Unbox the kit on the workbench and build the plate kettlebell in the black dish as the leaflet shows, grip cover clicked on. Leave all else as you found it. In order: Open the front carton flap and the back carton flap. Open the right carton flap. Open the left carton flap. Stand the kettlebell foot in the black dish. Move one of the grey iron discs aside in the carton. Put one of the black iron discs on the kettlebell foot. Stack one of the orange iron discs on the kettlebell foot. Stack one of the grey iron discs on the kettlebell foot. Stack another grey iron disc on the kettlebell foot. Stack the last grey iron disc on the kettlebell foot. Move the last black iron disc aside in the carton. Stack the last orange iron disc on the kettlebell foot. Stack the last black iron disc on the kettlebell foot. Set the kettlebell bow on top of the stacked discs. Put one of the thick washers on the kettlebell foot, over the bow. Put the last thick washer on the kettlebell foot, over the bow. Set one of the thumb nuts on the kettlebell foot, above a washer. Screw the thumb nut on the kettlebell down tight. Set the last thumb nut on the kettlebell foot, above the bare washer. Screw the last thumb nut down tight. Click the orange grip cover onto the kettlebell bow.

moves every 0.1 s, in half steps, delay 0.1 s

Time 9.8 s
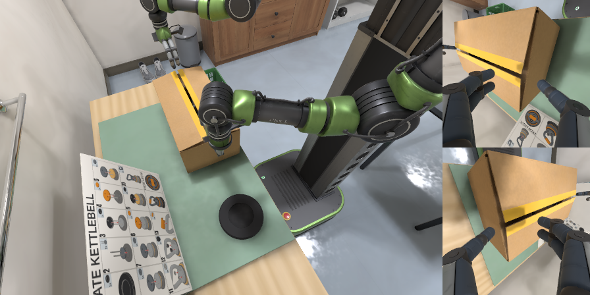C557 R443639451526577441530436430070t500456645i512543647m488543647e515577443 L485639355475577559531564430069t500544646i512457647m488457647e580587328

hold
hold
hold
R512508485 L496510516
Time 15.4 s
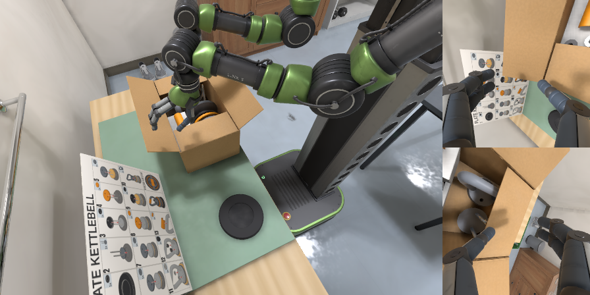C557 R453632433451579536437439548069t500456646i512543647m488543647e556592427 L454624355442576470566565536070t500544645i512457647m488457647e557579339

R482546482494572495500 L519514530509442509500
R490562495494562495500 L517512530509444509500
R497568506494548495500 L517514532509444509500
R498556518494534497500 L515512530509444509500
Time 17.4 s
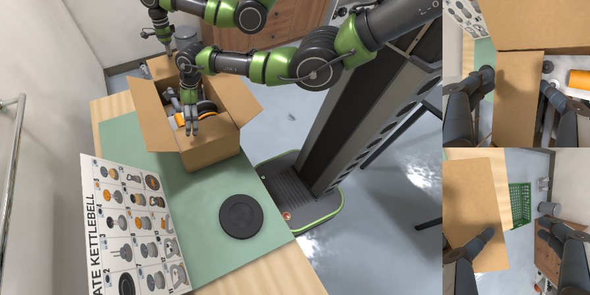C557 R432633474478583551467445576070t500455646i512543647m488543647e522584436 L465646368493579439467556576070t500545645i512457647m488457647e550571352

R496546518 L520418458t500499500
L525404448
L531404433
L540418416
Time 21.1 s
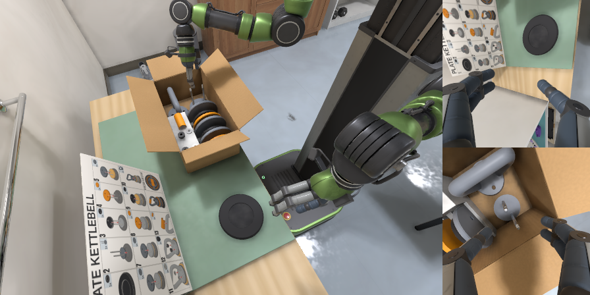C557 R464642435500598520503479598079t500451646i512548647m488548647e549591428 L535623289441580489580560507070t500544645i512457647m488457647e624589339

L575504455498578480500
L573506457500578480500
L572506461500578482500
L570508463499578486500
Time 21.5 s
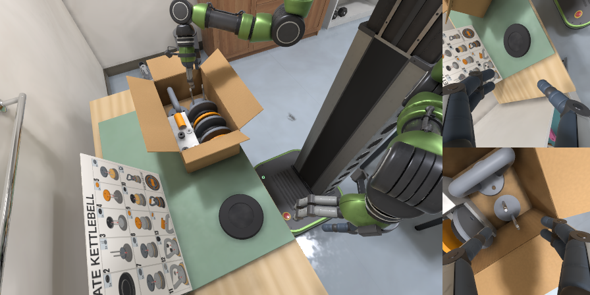C557 R464642435500598520503480598079t500451646i512548647m488548647e550591428 L547624282450586513580551470070t500544645i512457647m488457647e617590341

L570508465497578490500
L570508465497580494500
L570508467496580496500
L570508467496580496500
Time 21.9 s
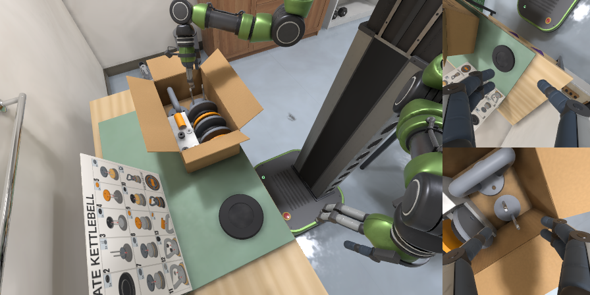C557 R464642435500598520503480598079t500451646i512548647m488548647e550592428 L559625276466589532563546437070t500544645i512457647m488457647e612590340

L569508469494578495500
L567508468494578495500
L563506472494572495500
L555506475496562498500
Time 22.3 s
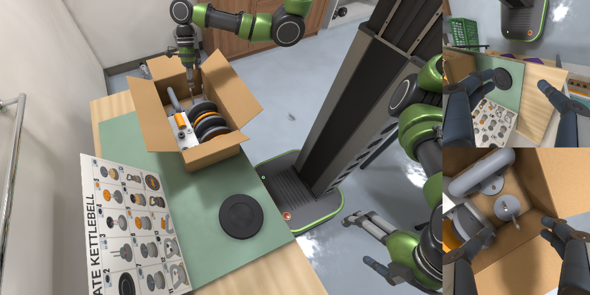C557 R464642435500598520503480598079t500451646i512548647m488548647e550591428 L570627271484590541530544415070t500544645i512457647m488457647e609591339

L538504484498540498500
hold
hold
hold
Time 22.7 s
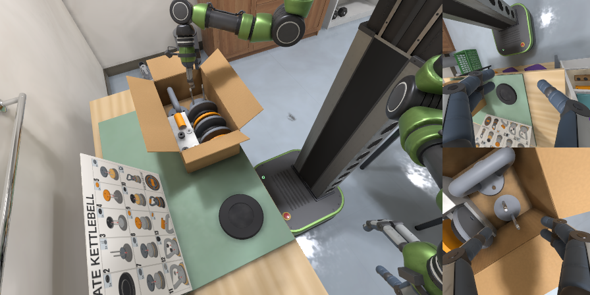C557 R464642435500598520503480598079t500451646i512548647m488548647e550591428 L578627268497590543506543410070t500544645i512457647m488457647e608591338

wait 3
R502500502 L502500502
R500500502
L500500502
hold
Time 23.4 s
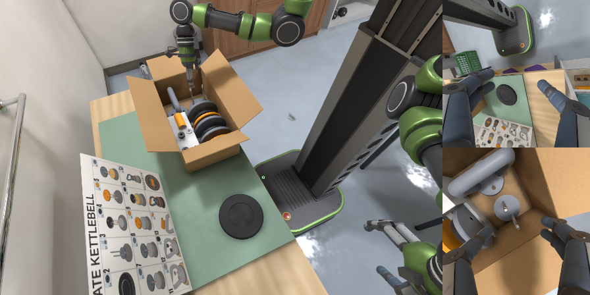C557 R464642435500598520503480598079t500451646i512548647m488548647e550591428 L578627268497590543506543410070t500544645i512457647m488457647e608591338

hold
hold
R500502502502518500500t500497500i500503500m500503500
R498506502502536498500
R496510502502556498500i500503500m500503500
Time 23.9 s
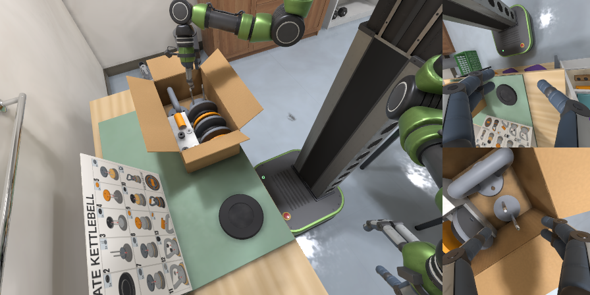C557 R464642435501598521507479598082t500450646i512549647m488549647e549591428 L577628268497590543506543410070t500544645i512457647m488457647e608591338

R494512499502566498500
R494512501504574498500
R494512501504576498500
R494512501504576498500
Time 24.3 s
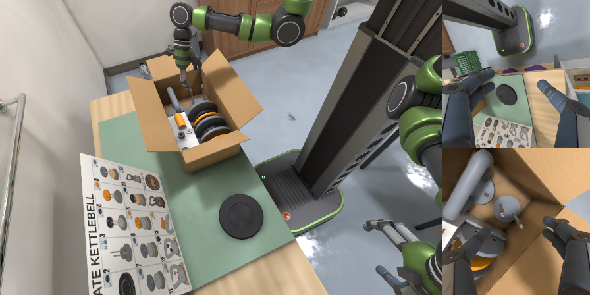C557 R463644435511597520542477588085t500448646i512551647m488551647e550591428 L577628268497590543506543410070t500544645i512457647m488457647e608591338

R494514499502574500500
R496522502502568500500
R498532502502558502500
R502548504500540502500
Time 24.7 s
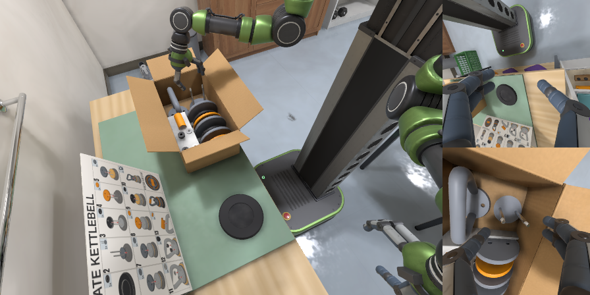C557 R462647435519597516573475563085t500448646i512551647m488551647e550592428 L577628268497590543506543410070t500544645i512457647m488457647e608591338

R506560503500520504500
R506562503497508506500
R504558502497502508500
R502550500495500510500
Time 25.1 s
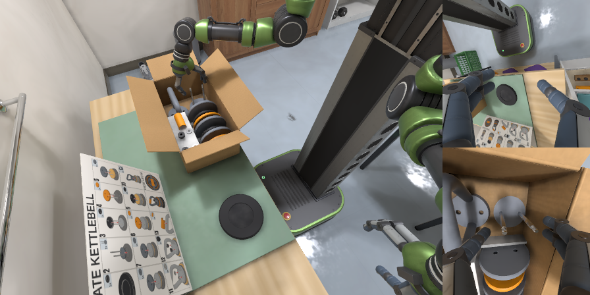C557 R462657435520597512581477553085t500448646i512551647m488551647e551592428 L577628268497590543506543410070t500544645i512457647m488457647e608591338

R500542500493500511500
R500528500
hold
R502504500
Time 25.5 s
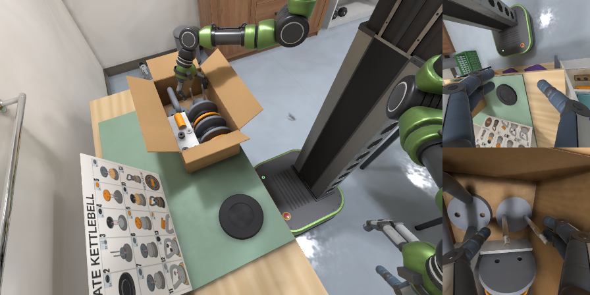C557 R462663435515598509583483554086t500448646i512551647m488551647e553592428 L577628268497590543506543410070t500544645i512457647m488457647e608591338

hold
R502500500
hold
Rt500507500i500492500m500492500
Rt500511500i500488500m500488500
Rt500511500i500488500m500501500
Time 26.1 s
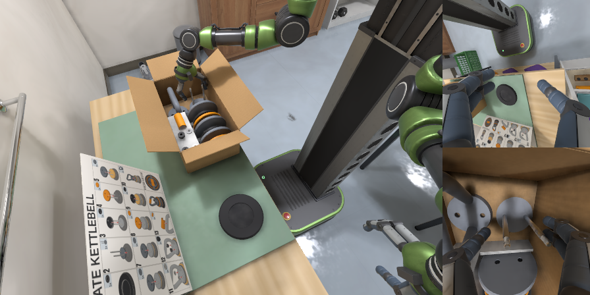C557 R462664435514599509583483554083t500450646i512549647m488550647e553592428 L577628268497590543506543410070t500544645i512457647m488457647e608591338

Rt500511500i500488500m500502500
Rt500512500i500488500
Rt500512500i500488500
Ri500493500
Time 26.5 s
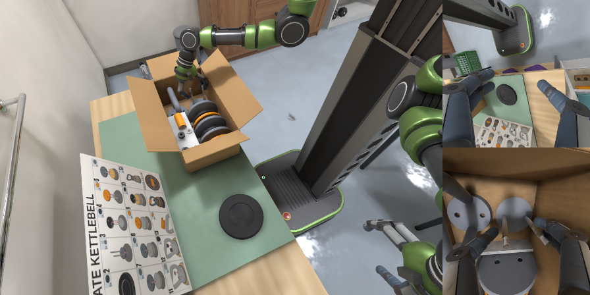C557 R462664435514599509583483554061t500464646i512534647m488550647e553592428 L577628268497590543506543410070t500544645i512457647m488457647e608591338

Rt500506498i500496499m500492500
Rt500517493i500489496m500480499
Rt500528488i500480493m500470497
Rt500529487i500481493m500470496
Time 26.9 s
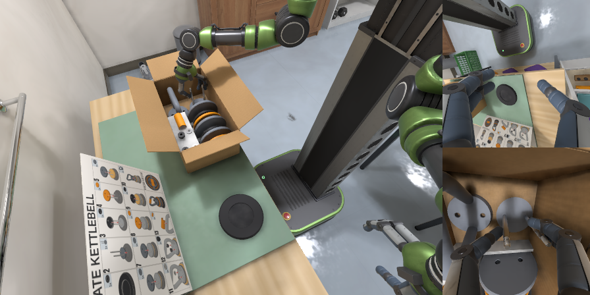C557 R462664435514599509583483554048t500471645i512525645m488549647e553592428 L577628268497590543506543410070t500544645i512457647m488457647e608591338

Rt500530488i500485495m500464495
Rt500528489i500492498m500461494
hold
Ri500499500
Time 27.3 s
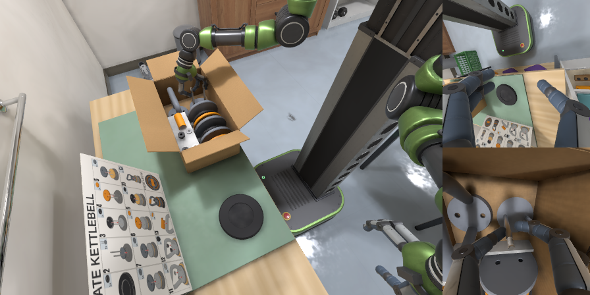C557 R462664435514599509583483554035t500477643i512505639m488552646e553592428 L577627268497590543506543410070t500544645i512457647m488457647e608591338

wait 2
R500492500
R498488498
R496482498
R494472497
R492454497 L504500500
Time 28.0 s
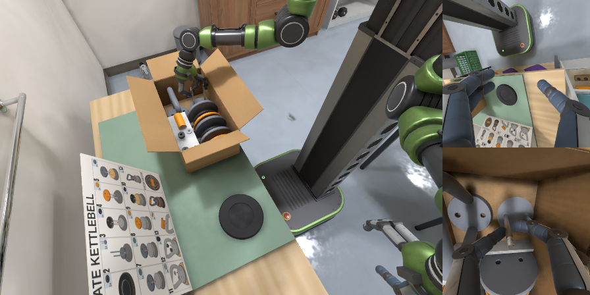C557 R462663435514599509583483554034t500476643i512503639m488552646e553592428 L577627268497590543506543410070t500544645i512457647m488457647e608591338

R492434495500498500500
R490400495500496500500
R489374493500494500500
R487354493500492500500t500525489m500460493
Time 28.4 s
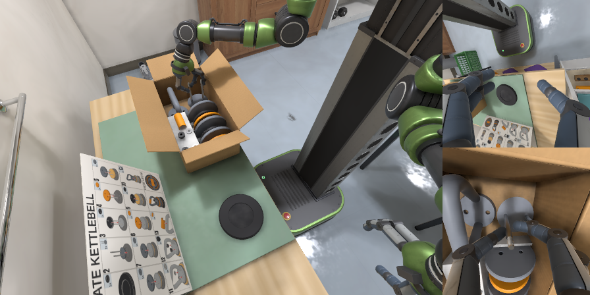C557 R460655434514599509582484554034t500476643i512503639m488552646e552592428 L577628268497590543506543410070t500544645i512457647m488457647e608591339

R487348491500492498500
R492350479500488498500
R502356462500484498500
R519380432500478498500
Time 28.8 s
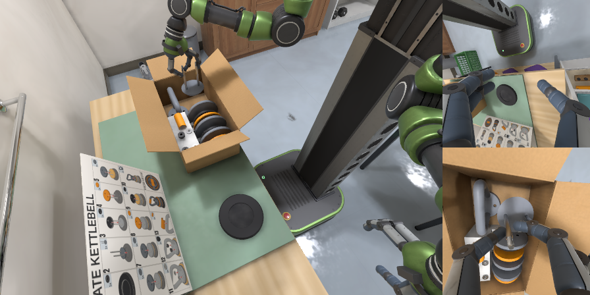C557 R458632433513599510580484558034t500476643i512503639m488552646e549591428 L577628268497590543506543410070t500544645i512457647m488457647e608591339

R534406403500474498500
R546434380500470498500
R553450369500468498500
R555458365500466498500
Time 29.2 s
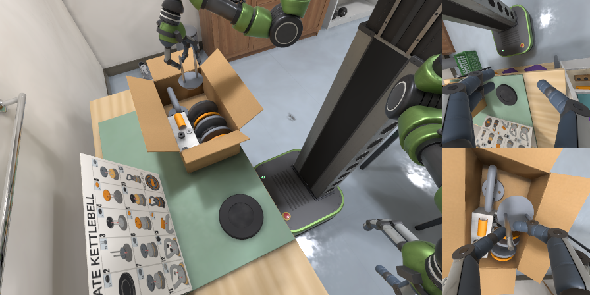C557 R461616420512599512571483569034t500476643i512503639m488552646e547591427 L577628268498590542506543410070t500544645i512457647m488457647e608591339

R557462365500464498500
R555464365498464500500
R555468365498462498500
R558472363498458498500
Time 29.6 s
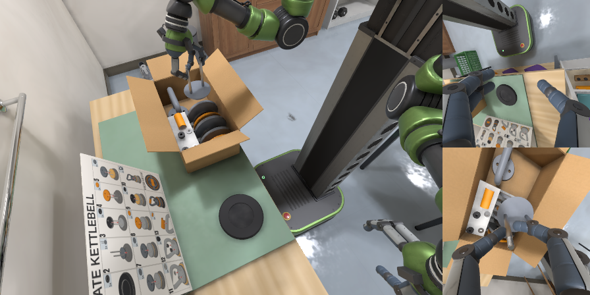C557 R470610398509598515556483581034t500476643i512503639m488552646e549591424 L578628268497590543506543410070t500544645i512457647m488457647e608591339

R558478363498454498500
R557482365498452500500t500525490
R555488369498450500500
R555490373498450500500
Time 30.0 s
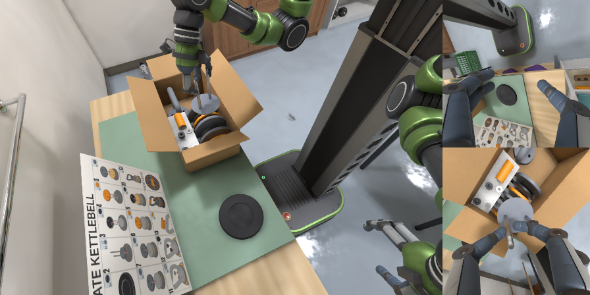C557 R479607375506598516534483592034t500476643i512503639m488552646e547591420 L577628268497590543506543410070t500544645i512457647m488457647e608591339

R552492377498450498500
R552494379498450498500
R552496379498448498500
R552500380500448500500
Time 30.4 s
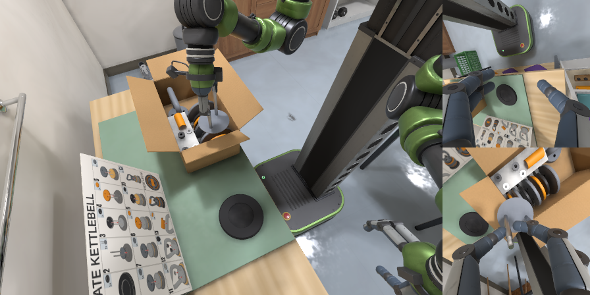C557 R487606355501599517507483598034t500476644i512503639m488552646e544590413 L578628268497590543506543410070t500544645i512457647m488457647e608591339

R554504381500448500500
R552516382500450500500
R552530384498450498500
R551548388498450498500
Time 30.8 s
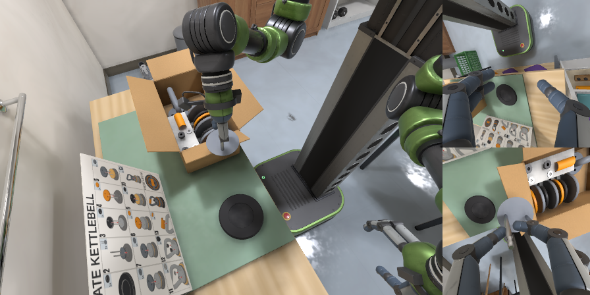C557 R495608335496598517478482596034t500476644i512503639m488552646e542588404 L578628268497590543506543410070t500544645i512457647m488457647e608591339

R551564392498450498500
R550578396498450500500
R548588400498450500500
R545598408498452500500
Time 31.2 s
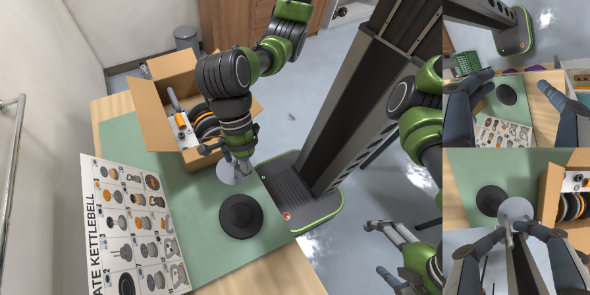C557 R503618317492598515452483586034t500476644i512503639m488552646e541585395 L578628268497590543506543410070t500544645i512457647m488457647e608591339

R538608421498454500500
R528620444498460500500
R517628468498466500500
R509624487498474500500
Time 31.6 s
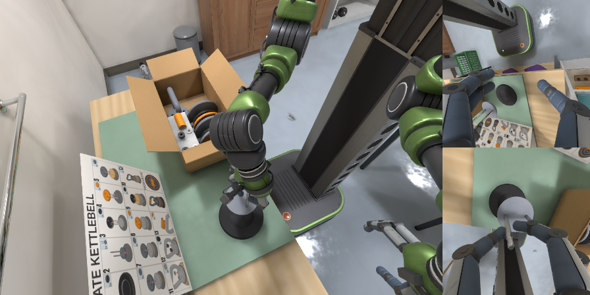C557 R510636303489599513431483571034t500476644i512503639m488552646e541581387 L578628268497590543506543410070t500544645i512457647m488457647e608591339

R504606498498480500500
R500570502498488502500
hold
hold
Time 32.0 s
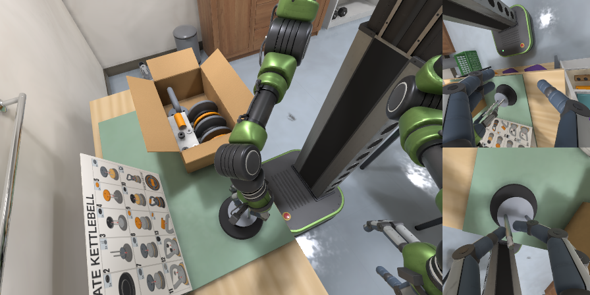C557 R511655301488599511423483561034t500476644i512503639m488552646e539579383 L578628268497590543506543410070t500544645i512457647m488457647e608591339

hold
R502494504
hold
R501502506
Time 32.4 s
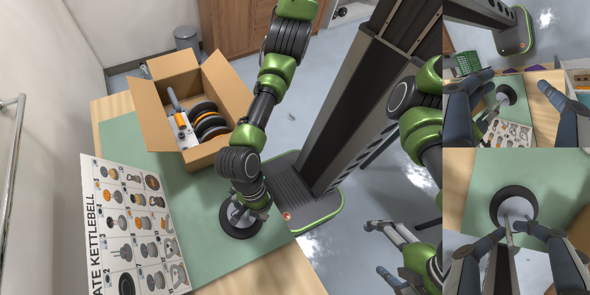C557 R511657301487599510422483561034t500476644i512503639m488552646e539579383 L578628268497590543506543410070t500544645i512457647m488457647e608591339

R501514508500498500500
R501526510
R501526508
R501522506
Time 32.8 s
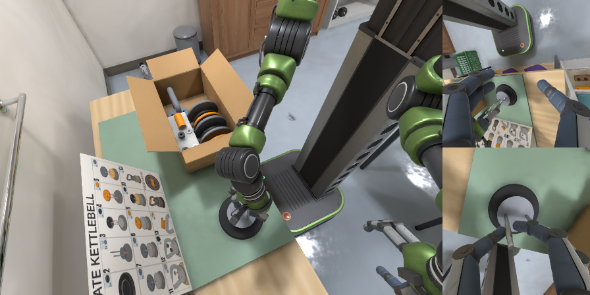C557 R511659301487599510422484560034t500476644i512503639m488552646e539579383 L578628268497590543506543410070t500544645i512457647m488457647e608591339

R502518504
R500514502t500525491i500499500
hold
R500506504
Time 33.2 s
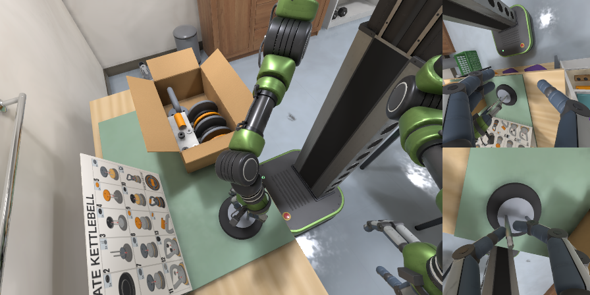C557 R511663302487599510422484560034t500476644i512503639m488552646e538578382 L578628268497590543506543410070t500544645i512457647m488457647e608591339

hold
hold
R499506506t500512496m500479499
R499500506t500499500m500500501
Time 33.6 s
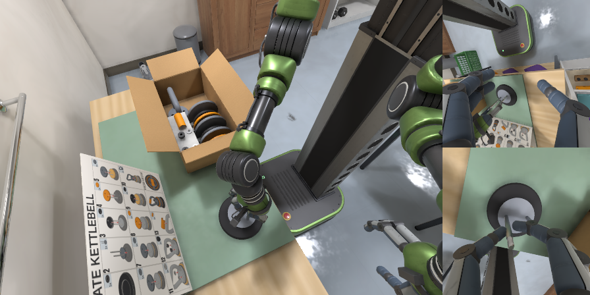C557 R511663301487599510422483560034t500477644i512503639m488553646e538577381 L578628268497590543506543410070t500544645i512457647m488457647e608591338

R499478506t500498500i500502500m500501500
R499454506t500498500i500503500m500502500
R499432506t500497500i500505501m500503500
R501428506t500488501i500515504m500507500
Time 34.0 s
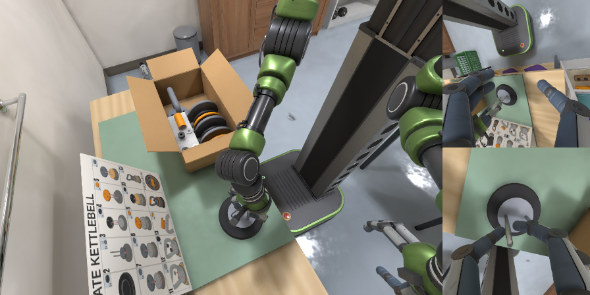C557 R511661302487599510422484560039t500474644i512504639m488555646e539578382 L578628268497590543506543410070t500544645i512457647m488457647e608591338

R501446506t500476500i500534507m500514500
Rt500473501i500539507m500512501
R502490502502500500500t500482500i500534503m500511500
Rt500492500i500521500m500504500
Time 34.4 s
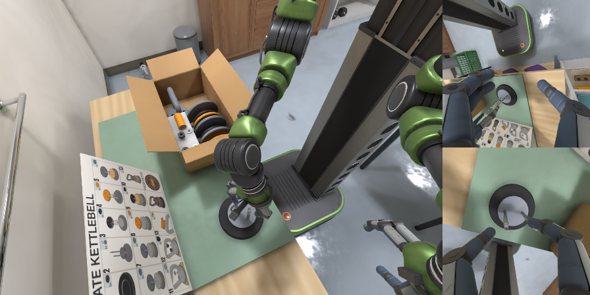C557 R511651302487599510422484560081t500452645i512533646m488568646e540580385 L578628268497590543506543410070t500544645i512457647m488457647e608591339

R502498502m500499500
Ri500505500m500496500
R502478504t500509500i500490500m500492500
R500446504t500513500i500488500m500488500
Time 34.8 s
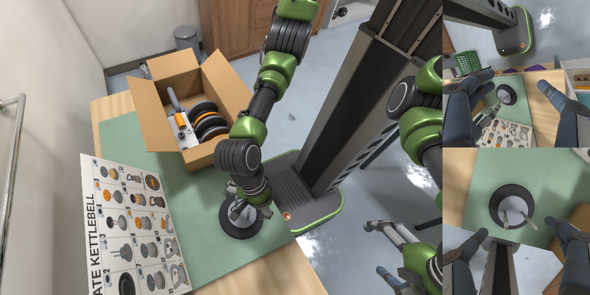C557 R511651302487599510422483560100t500444645i512554647m488570647e540580385 L578628268497590543506543410070t500544645i512457647m488457647e608591339

R494418522498504500500t500513500i500488500m500488500
R483406551496508498500t500512500i500488500m500488500
R472412586494512495500t500512500i500488500m500488500
R463424611493516493500t500512500i500488500m500488500
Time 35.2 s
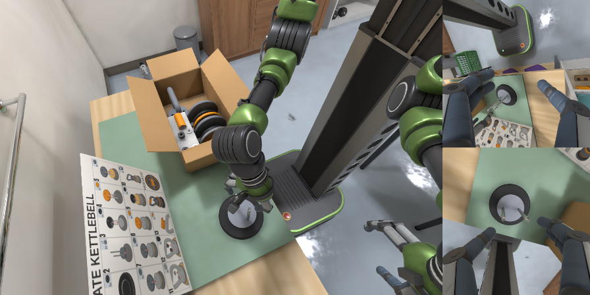C557 R510641304487599510423484561072t500459645i512540647m488556647e541582388 L578628268497590543506543410070t500544645i512457647m488457647e608591339

R459436627491518491500t500512500i500488500m500488500
R457446632491520491500t500512500i500488500m500488500
R457454634491520491500t500511500i500489500m500488500
R454464636493520493500t500505500i500495500m500488500
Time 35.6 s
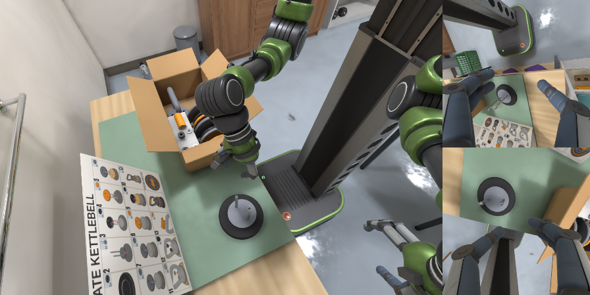C557 R503629323492600505428491569042t500474645i512525647m488541647e543587403 L578628268497590543506543410070t500544645i512457647m488457647e608591339

R454478640493520493500t500504500i500496500m500488500
R454490642493520493500m500488500
R454502642493520491500t500501500m500488500
R452510640491520491500t500506498i500495498m500497499
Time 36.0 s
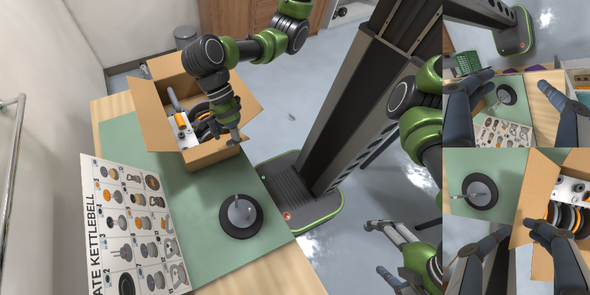C557 R496625345496600500436497577025t500481645i512519647m488527647e547591415 L578628268497590543506543410070t500544645i512457647m488457647e608591339

R452516640491520493500t500500501i500499500m500497500
R452520640493520493500t500499500i500501500m500497500
R454520638493520493500
R454522638493520493500t500499500
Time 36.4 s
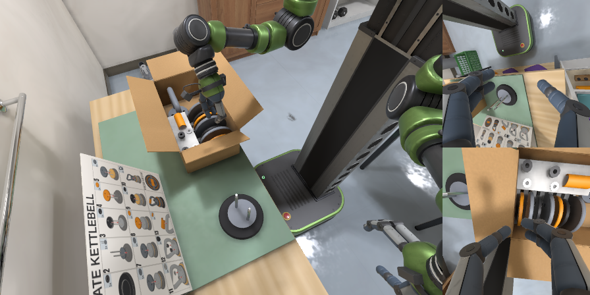C557 R488627367501600495445505584019t500482645i512517646m488521647e552592423 L578628268497590543506543410070t500544645i512457647m488457647e608591338

R454526638492520495500
R454530636492522497500
R455544630494520497500
R456564620496514498500
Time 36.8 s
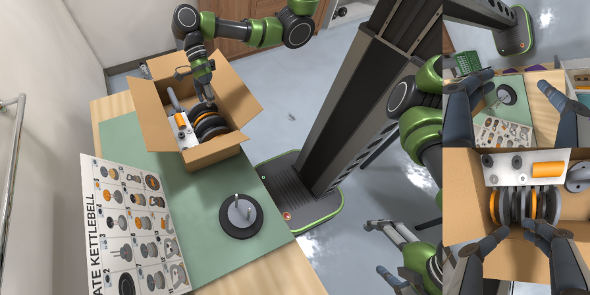C557 R480631389504599489456511589020t500481645i512518646m488518647e554592426 L578628268497590543506543410070t500544645i512457647m488457647e608591338

R460578605
R466582585500502498500
R476566560
R489540535502498498500
